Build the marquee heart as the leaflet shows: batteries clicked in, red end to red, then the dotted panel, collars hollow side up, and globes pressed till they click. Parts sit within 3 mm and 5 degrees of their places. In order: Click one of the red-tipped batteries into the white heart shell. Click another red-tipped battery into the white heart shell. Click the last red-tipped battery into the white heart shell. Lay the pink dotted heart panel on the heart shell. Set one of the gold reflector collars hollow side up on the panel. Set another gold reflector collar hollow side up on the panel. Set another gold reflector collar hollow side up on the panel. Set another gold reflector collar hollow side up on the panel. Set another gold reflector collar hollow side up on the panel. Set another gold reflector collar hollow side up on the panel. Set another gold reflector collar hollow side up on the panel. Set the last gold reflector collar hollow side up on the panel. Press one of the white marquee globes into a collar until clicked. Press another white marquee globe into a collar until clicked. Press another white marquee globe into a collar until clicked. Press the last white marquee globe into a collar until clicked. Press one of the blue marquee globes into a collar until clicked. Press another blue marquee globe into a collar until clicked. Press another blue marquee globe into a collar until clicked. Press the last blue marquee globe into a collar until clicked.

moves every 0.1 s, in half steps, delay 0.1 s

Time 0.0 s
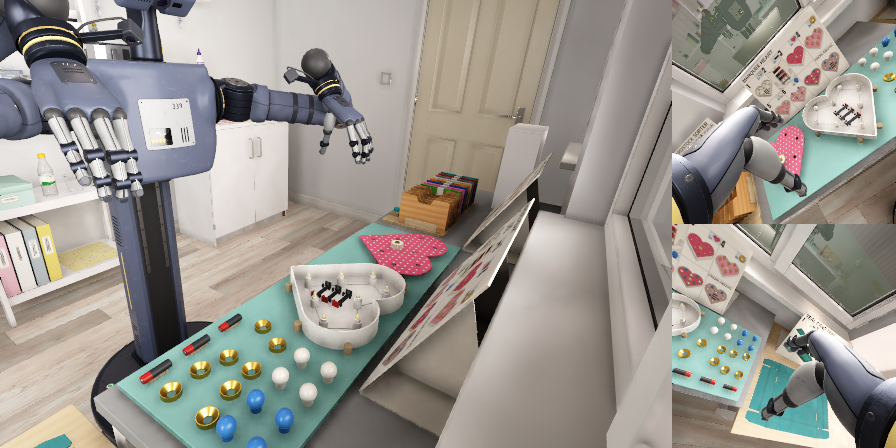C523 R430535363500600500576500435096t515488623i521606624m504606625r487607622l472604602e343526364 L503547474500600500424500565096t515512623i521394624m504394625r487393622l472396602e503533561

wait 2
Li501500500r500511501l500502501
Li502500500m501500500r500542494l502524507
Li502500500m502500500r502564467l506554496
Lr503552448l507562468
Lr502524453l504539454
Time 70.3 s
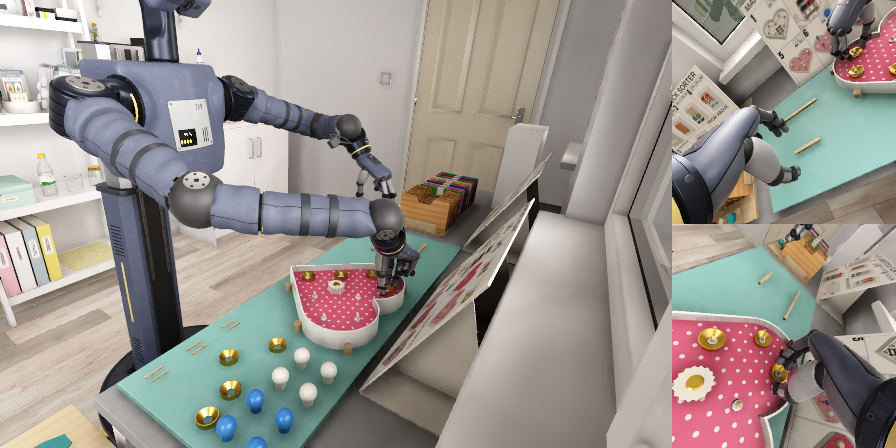C523 R533608427500600500552500586026t516523624i525564626m506564625r490542556l478542551e445553396 L528586500500600500416500554056t515489624i524418626m506418625r490460566l478461559e484548589

Rt499497500i500503500m500504500
R498498500t500496500i500505500m500505500
R500496500t500489500i499516499m500512500r500500503l500498504
R500488500t500490500i499515499m500513500r500499504l500499503
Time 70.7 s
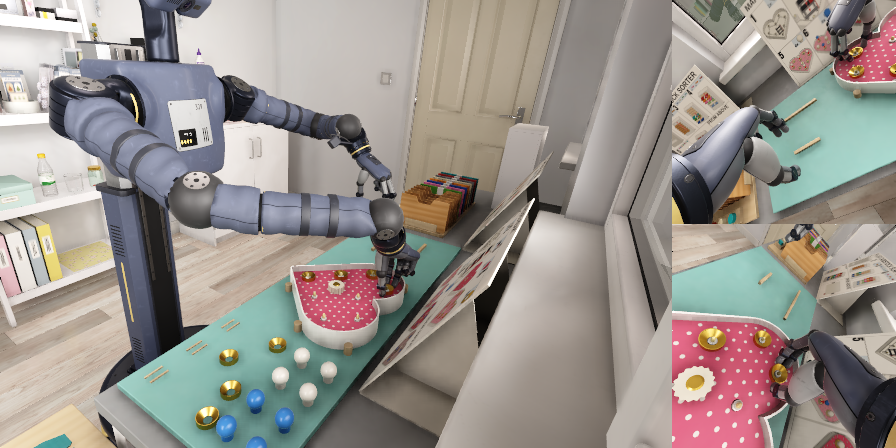C523 R532608427500600500551500586033t515520624i525568626m506569625r490542556l478542551e445553395 L528586500500600500416500554056t515489624i524418626m506418625r490460566l478461559e484548589

R498478498t500494500r500500505l501498506e499484488
R483468489m500505500r500500504
R466464476r500500503l500500503
R441478460500508502500l500500502
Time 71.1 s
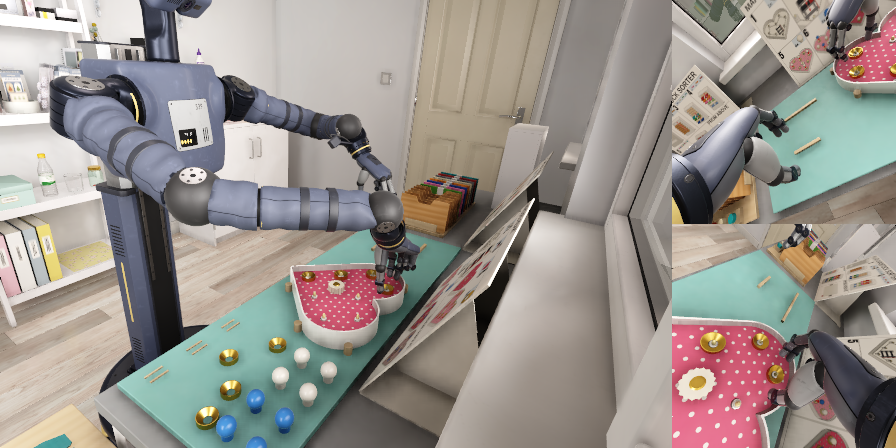C523 R529601424501600500551500586054t515512624i524582625m507581625r490542562l479540557e442550389 L529586500500600500416500554056t515489624i524418626m506418625r490460566l478461559e484548589

R422492445500516502500i500499500r500500502l500500502
R412500440500524500500
R410500440500528500500r500500502
R410498442502528502500r500499501e397492433
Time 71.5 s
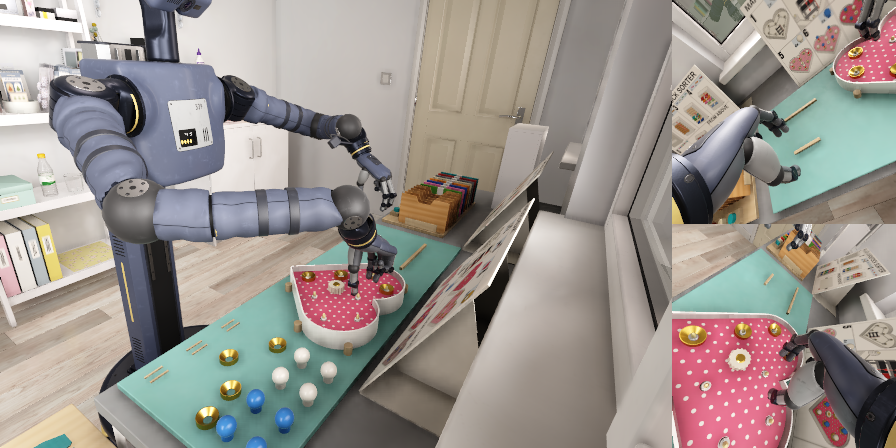C523 R511601411501600499565500576054t515512625i524581625m507581625r490542564l478539559e421552370 L528586499500600500416500554056t515489624i524418626m506418625r490460566l478461559e484548590

R412498444502528502500e398486443
R412502444500528502500r500499501e395484451
R412502442500528500500
R412500440500528500500
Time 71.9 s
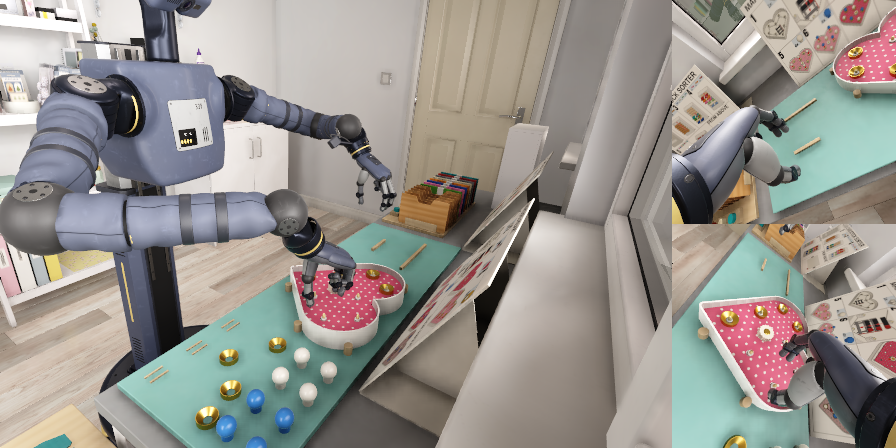C523 R491601399500600500580500560054t515512625i524581625m507581625r490541566l478539559e398548359 L528586500500600500416500554056t515489624i524418626m506418625r490460566l478461559e484548590

R412498440500528502500
R412500442500528502500
R414502442500528502500
R414502442500528500500
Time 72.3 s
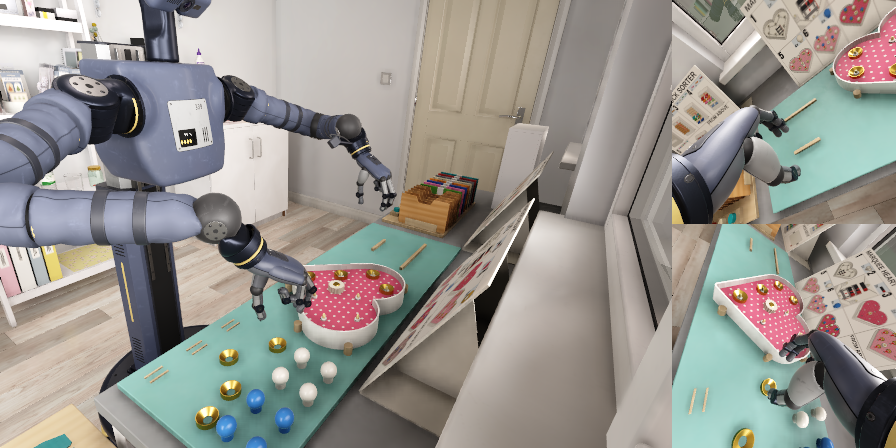C523 R472600385500600500591500541054t515512625i524581625m507581625r490541566l478539559e374541355 L528586500500600500416500554056t515489624i524418626m506418625r490460566l478461559e484548590

R418506445500528500500
R439518460500524502500
R466528478502520502500
R489520491
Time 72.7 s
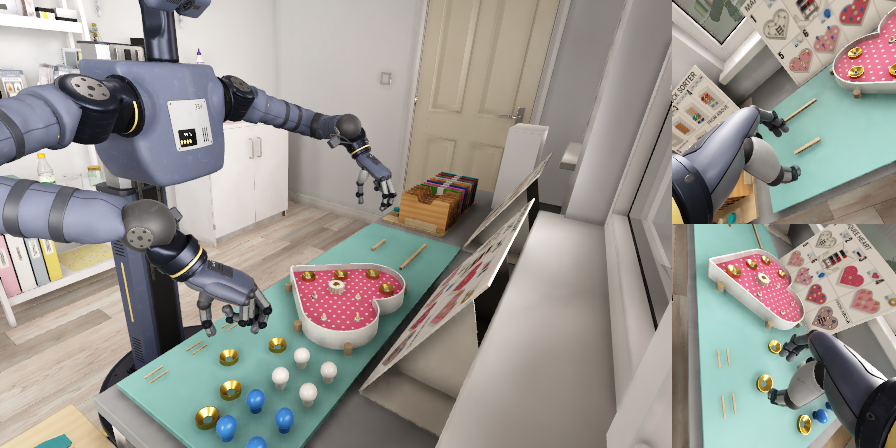C523 R459603377500600500597500525054t515512625i524581625m507581625r490541566l478539559e360535356 L528586500500600500416500554056t515489624i524418626m506418625r490460566l478461559e484548590

R498508498500504500500
hold
hold
hold
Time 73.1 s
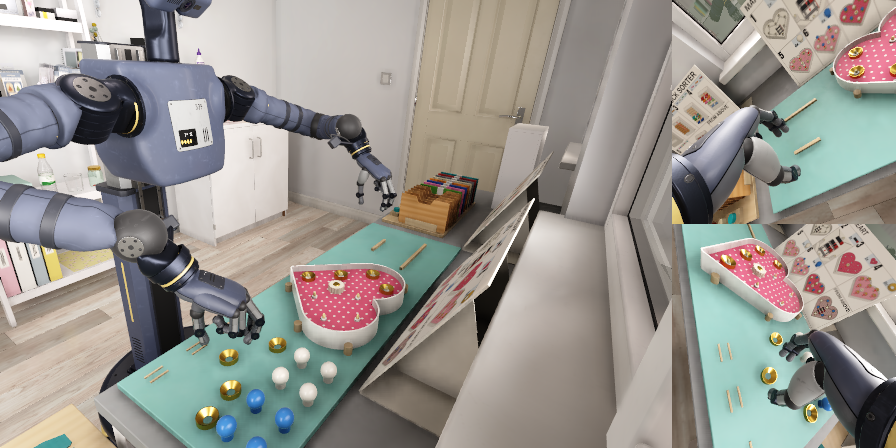C523 R458605376500600501598500521054t515512625i524581625m507581625r490541566l478539559e360535356 L528586500500600500416500554056t515489624i524418626m506418625r490460566l478461559e484548589

hold
hold
R502518500t500505500i500495500m500495500
R504534502
R502540502t500505500i500495500m500495500
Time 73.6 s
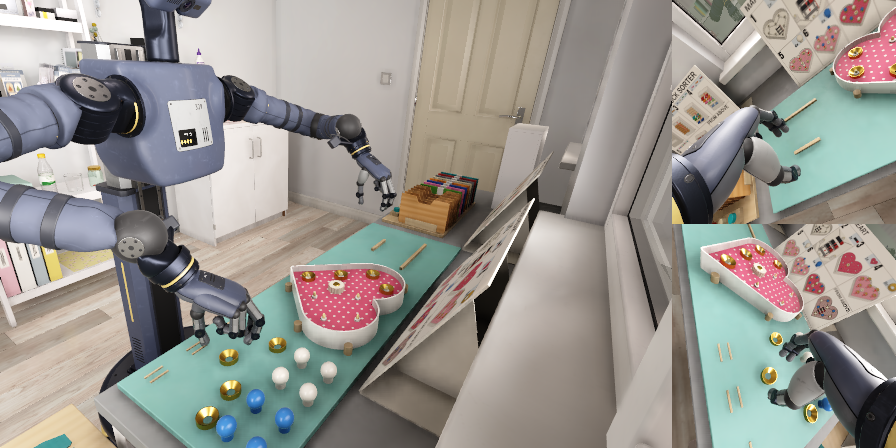C523 R459607376500600501598500521049t515514625i524579625m507579625r490541566l478539559e361536356 L528586500500600500416500554056t515489624i524418626m506418625r490460566l478461559e484548589

R502536500t500504500i500496500m500495500
R500524500498500500500t500504500i500496500m500495500
R500514500t500504500i500496500m500495500
Rt500504500i500496500m500495500
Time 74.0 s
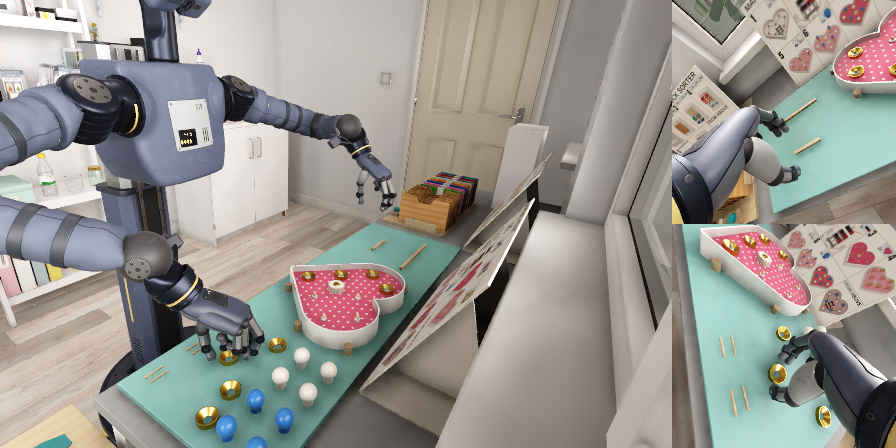C523 R459614376500600500598500521038t515519625i524573625m506572625r490541566l478539559e363538356 L528586499500600500416500554056t515489624i524418626m506418625r490460566l478461559e484548589

Rt500505500i500496500m500495500
Ri500496500m500495500
Rt500506499i500496500m500495500
Rt500506499i500496500m500495500
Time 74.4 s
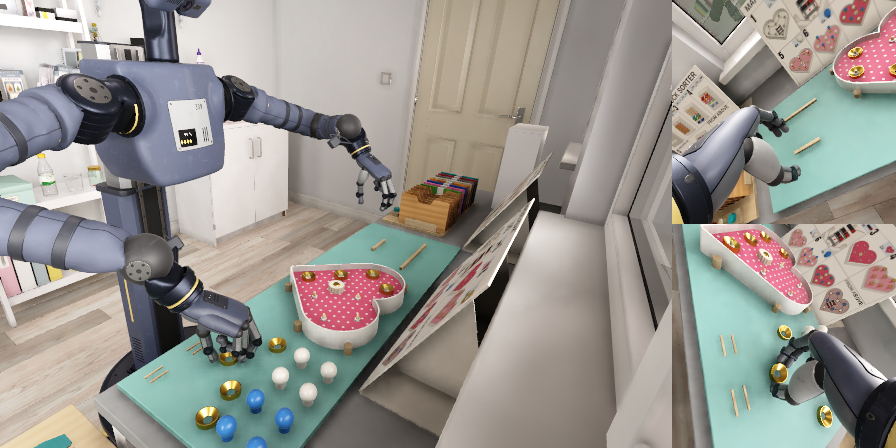C523 R459614376500600500598500521028t515524625i524568625m506566625r490541566l478539559e363539356 L528586500500600500416500554056t515489624i524418626m506418625r490460566l478461559e484548589

Rt500501500i500496500m499500500
Ri500496500m500501500
Rt500504499i499500500m500498499
R498492500t500509498i500499499m500495498r500500498l501500499
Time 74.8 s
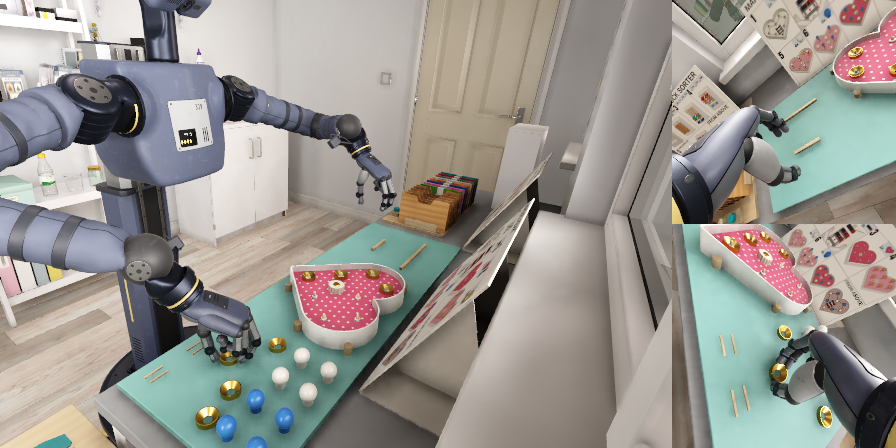C523 R459614376500600500598500521027t515524625i524566625m506566625r490541566l478539559e363539356 L528586500500600500416500554056t515489624i524418626m506418625r490460566l478461559e484548589

R500480500t500508498m500496499r500500497l501500497
R502464500i500497499m500496499
R506452506t500507499r500500497
R528446522t500508499m500495499r500500497l500500498
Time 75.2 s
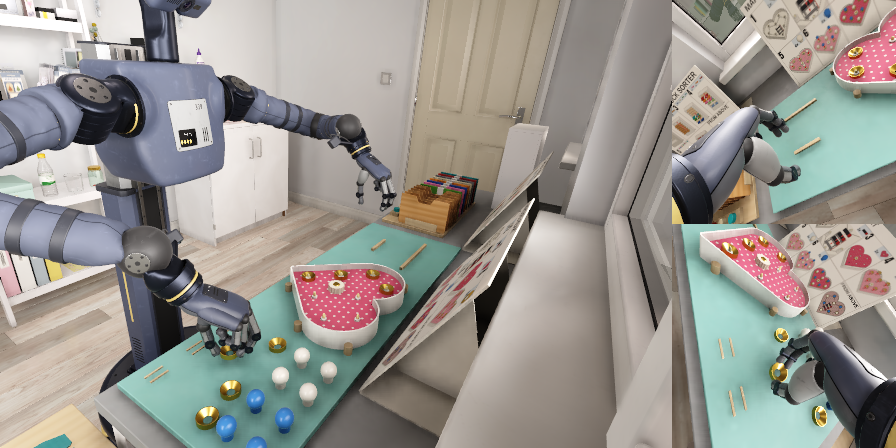C523 R460607377500600500598500521025t515526624i524566625m506565625r490541563l479540556e361536356 L528586500500600500416500554056t515489624i524418626m506418625r490460566l478461559e484548589

R553446537500498500500i499496499l500500498e546510493
R571468549m500495498r500500497l500501498
R582488557500498500500t500509498l500501498
R584500561m500495498r500501497l500501498
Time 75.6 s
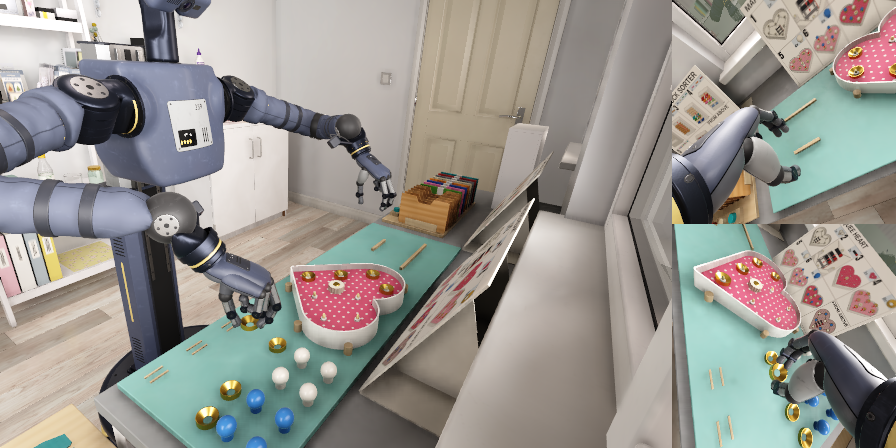C523 R474600387500600500597500523024t515526625i523566625m507565625r491540559l479540554e376542355 L528586500500600500416500554056t515489624i524418626m506418625r490460566l478461559e484548589

R584500561500498500500l500501498
R582500561t501510497i500496499m499495498l500501498
R582498559500498500500t501511497i500495499m499494498r499501498
R584500559
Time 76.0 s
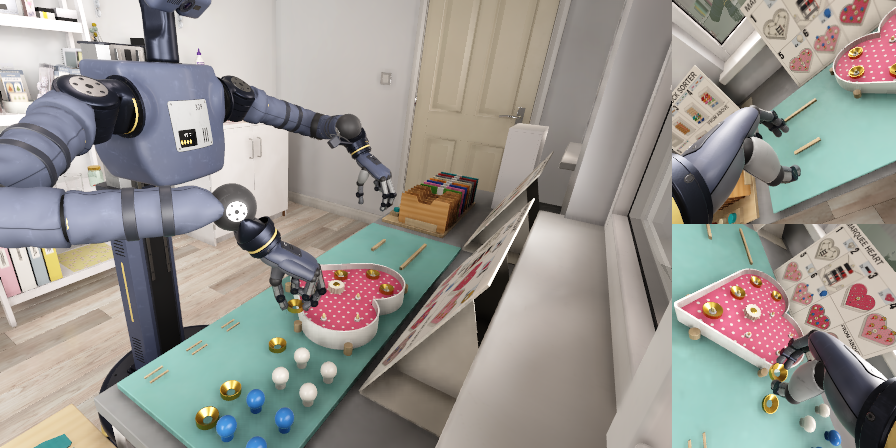C523 R492600400499600500597501524024t516526624i524566625m506564625r490541557l478542551e397550359 L528586500500600500416500554056t515489624i524418626m506418625r490460566l478461559e484548589

R584500561500498498500i499495499m500494498r499501499
R580500559r500501499
R574500553t500511498e579506541
R557502540500498500500
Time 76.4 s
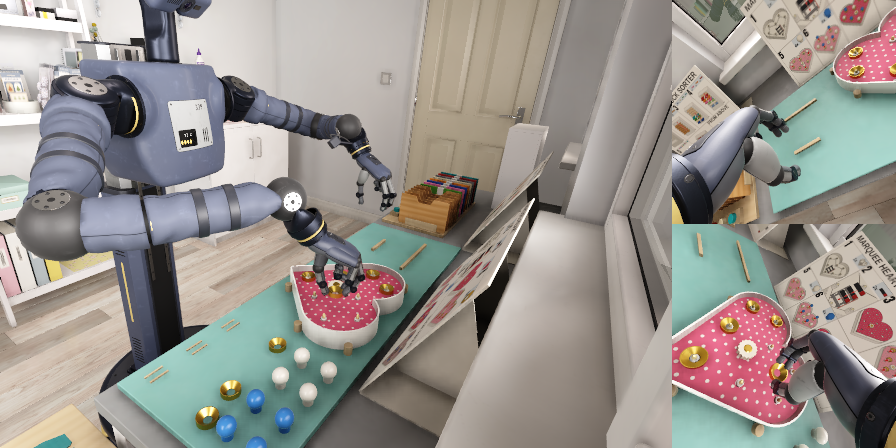C523 R508600412499600500597501525024t516526624i524566625m506564625r490542556l478542551e416553368 L528586500500600500416500554056t515489624i524418626m506418625r490460566l478461559e484548589

R538504528
R521508517500498498500
R513508509
R504506504
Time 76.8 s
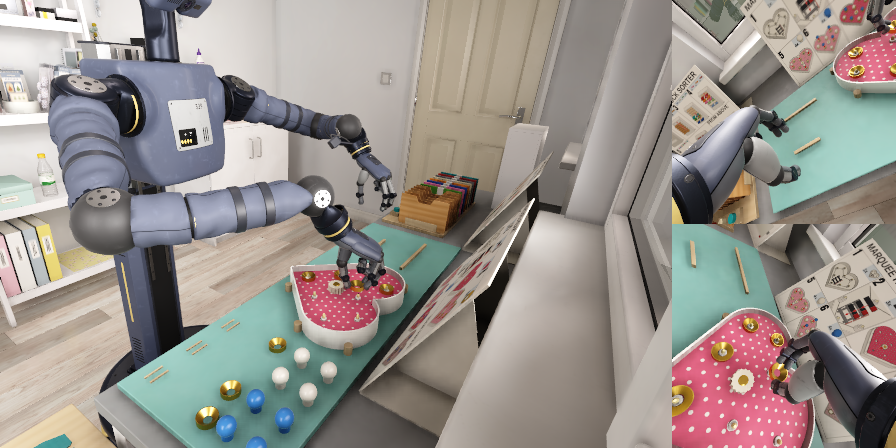C523 R516601417499600500596501527024t516526624i523566625m506564625r490543556l478542551e422554372 L528586500500600500416500554056t515489624i524418626m506418625r490460566l478461559e484548589

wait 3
R500500500
hold
hold
R500514500
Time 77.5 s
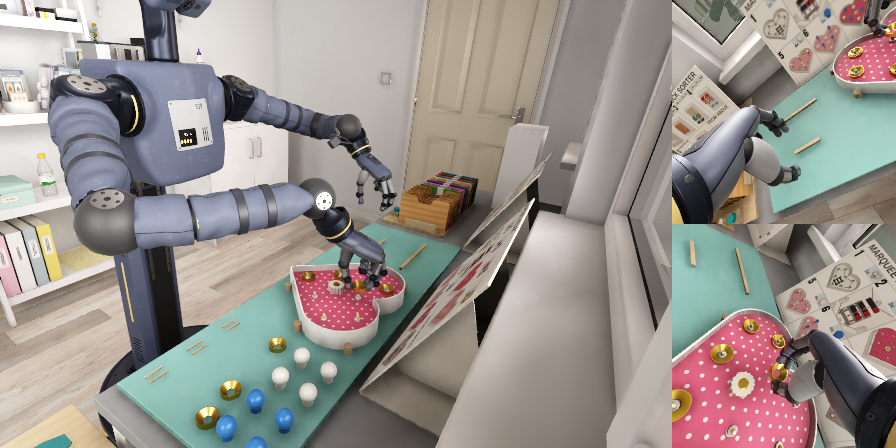C523 R516602418500600500596500527024t516526624i523566625m506564625r490543556l478542551e422554373 L528586500500600500416500554056t515489624i524418626m506418625r490460566l478461559e484548589

R500526498
R500526498
R500518500
R500514502t499511497
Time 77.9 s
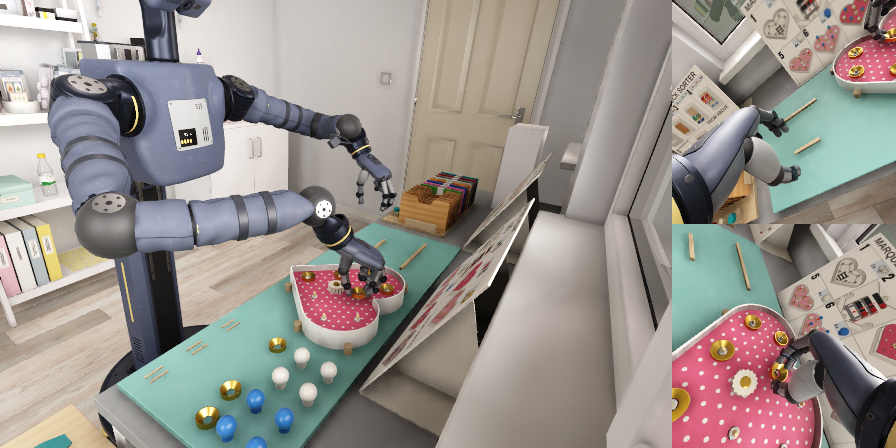C523 R516607417500600500596500527024t516526624i523566625m506564625r490543556l478542551e422557373 L528586500500600500416500554056t515489624i524418626m506418625r490460566l478461559e484548589

R500510502
hold
hold
Rt500505499i500498500m500497499
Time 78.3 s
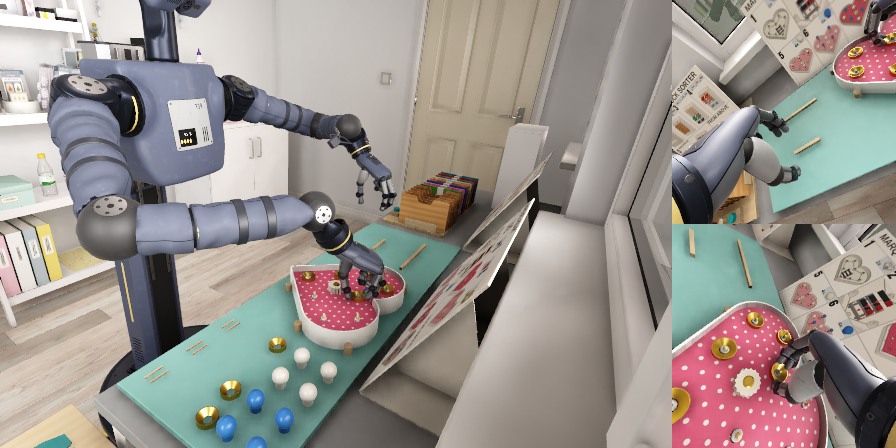C523 R516608418500600500596500527024t515526624i524566625m506564625r490543556l478542551e422557374 L528586500500600500416500554056t515489624i524418626m506418625r490460566l478461559e484548589

R500498500t500500501i500499500m500499500
Rt500498500i500501500m500502500
Rt500498500i500503500m500503500
R500498498t500497499i500505500m500504500
R500496498t500493500i500508500m500510500r500499502l500499501
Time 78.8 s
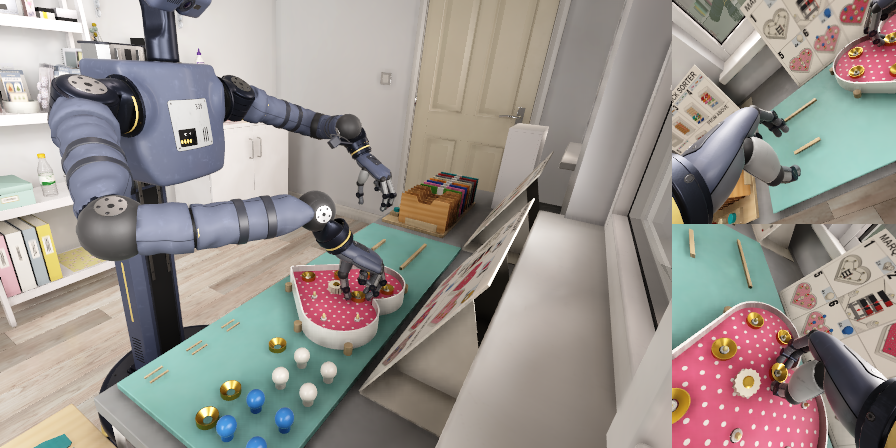C523 R516608418500600500596500527029t515524625i524568625m506567625r490543556l478542551e422557374 L528586500500600500416500554056t515489624i524418626m506418625r490460566l478461559e484548589

R500488500t500489500i500512500m500514500r500498506l501497503
R498478498r500499504l501498505
R487468487r500499503
R472466472r500499505l500500502
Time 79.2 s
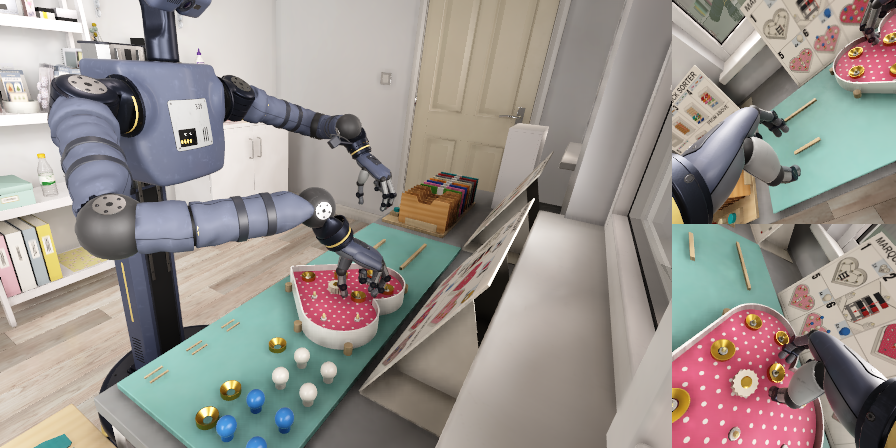C523 R515603416500600500596500527053t515513625i524580625m506581625r490541560l479539555e421555372 L529586500500600500416500554056t515489624i524418626m506418625r490460566l478461559e484548589

R452478447l500500502
R435492428r500500504e425480453
R427500421500502500500l500500502
R429500421r500500501l500500502
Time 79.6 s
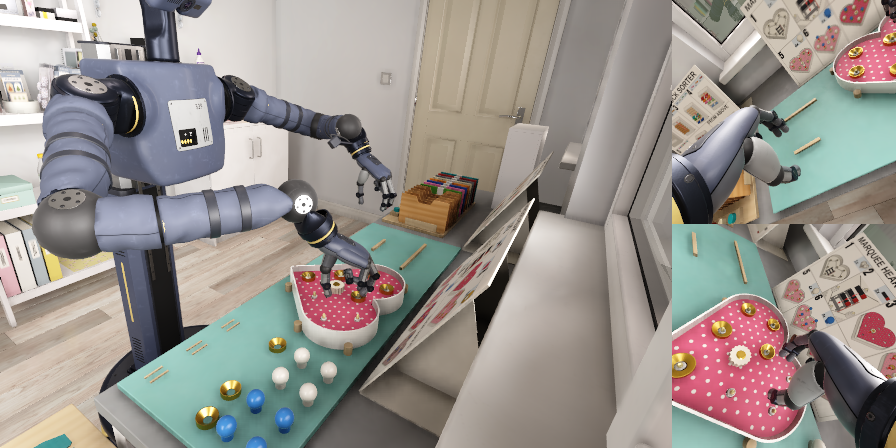C523 R505600404500600500596500526054t515512624i524581625m506581625r490540565l479539557e406551363 L528586500500600500416500554056t515489624i524418626m506418625r490460566l478461559e484548589

R429500423500502502500
R429500423500502502500
R429498421500502500500l501500501
R429500421
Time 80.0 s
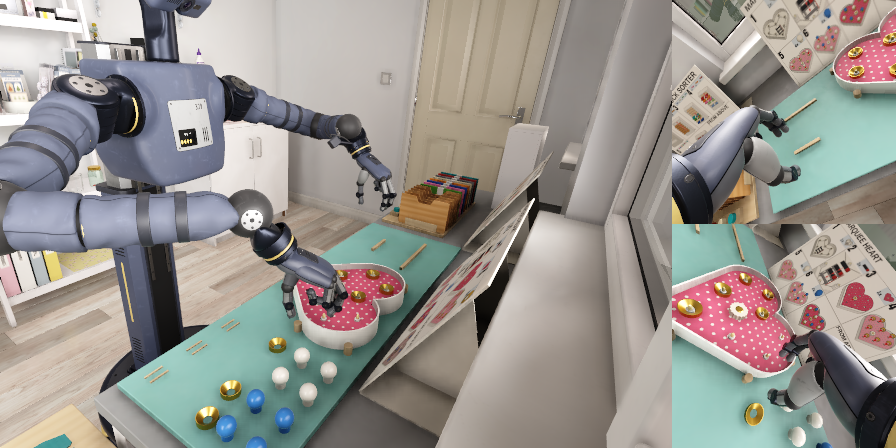C523 R487600384500600500597500524054t515512624i524581625m506581625r490540566l479539559e387547357 L528586500500600500416500554056t515489624i524418626m506418625r490460566l478461559e484548590

R429500423500502500500
R429502423
R429504421500502502500
R433506424
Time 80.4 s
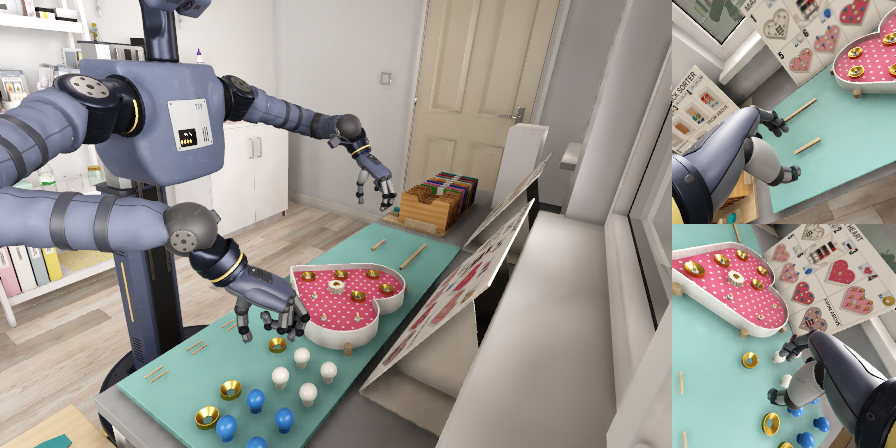C523 R471601367500600500597500523054t515512624i524581625m506581625r490540566l479539560e370540355 L528586500500600500416500554056t515489624i524418626m506418625r490460566l478461559e484548590

R452518447500502500500
R474528472
R489520489500502502500
hold
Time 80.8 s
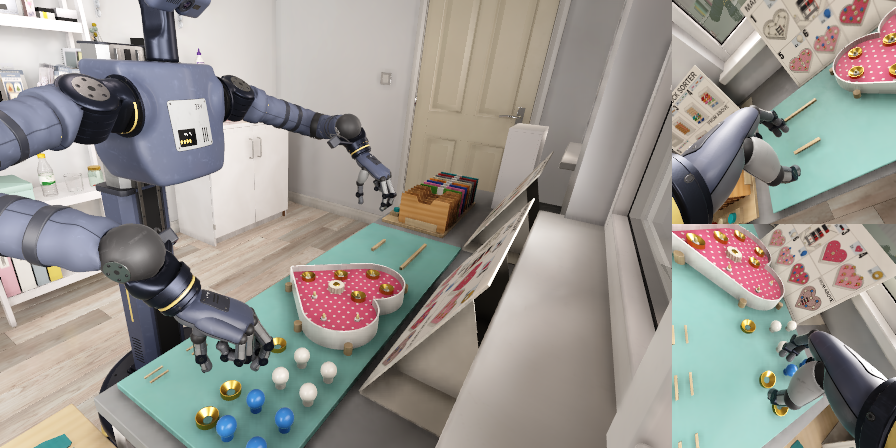C523 R464605359500600500598500522054t515512624i524581625m506581625r490540566l479539560e364538355 L528586500500600500416500554056t515489624i524418626m506418625r490460566l478461559e484548590

R500500500500500500500
hold
hold
hold
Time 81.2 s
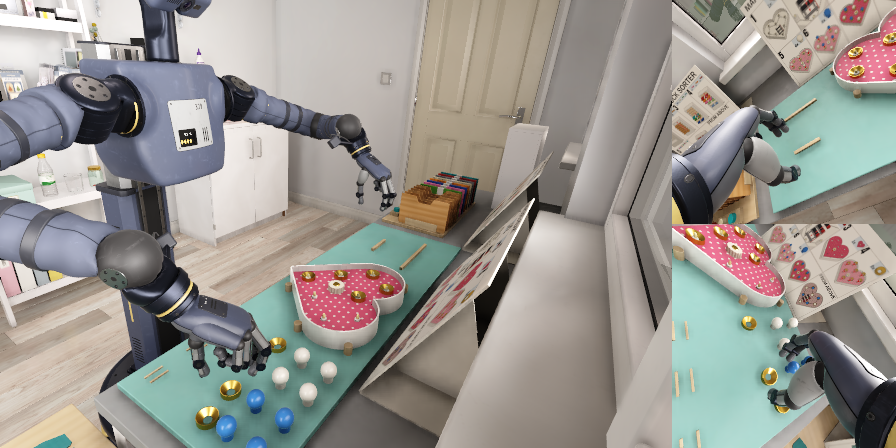C523 R464605359500600500598500522054t515512624i524581625m506581625r490540566l479539560e364538355 L528586500500600500416500554056t515489624i524418626m506418625r490460566l478461559e484548589

hold
R502518500t500505500i500495500m500495500
R502534498
R502540498t500505500i500495500m500495500
R502534500t500504500i500495500m500495500e508506499
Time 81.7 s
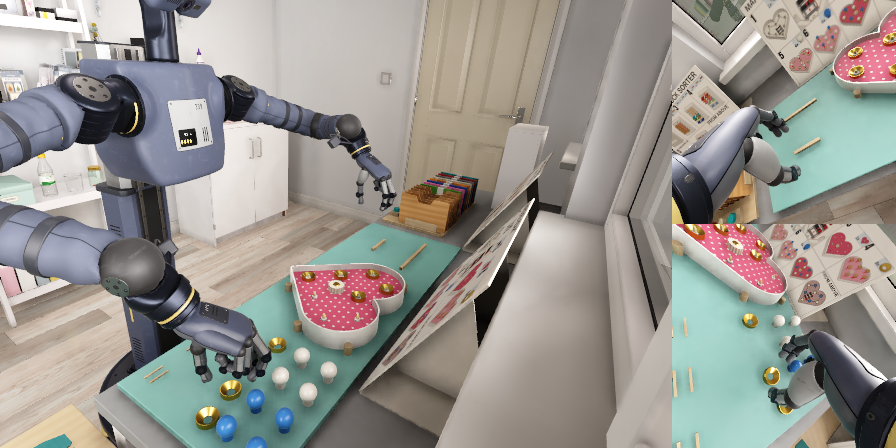C523 R465611359500600500598500522045t515516625i524576625m506577625r490540566l479539560e366540356 L528586499500600500416500554056t515489624i524418626m506418625r490460566l478461559e484548589

R500524500t500504500i500495500m500495500
R500512500t500504500i500495500m500495500
Rt500504500i500495500m500495500
R500502500t500504500i500495500m500495500
